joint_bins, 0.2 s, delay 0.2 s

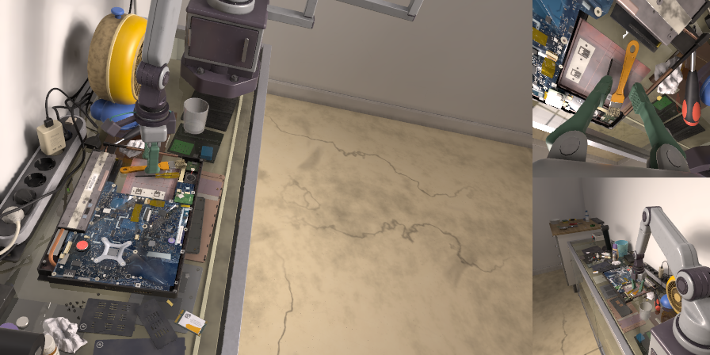R joints 12 63 95 -1 22 57, 433 -94 34, 0 -1 -100, -93 -36 0, 29. Camera 1096 66 708, -70 10 -70, -6 98 20

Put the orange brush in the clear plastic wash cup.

122 126 135 128 123 135 74
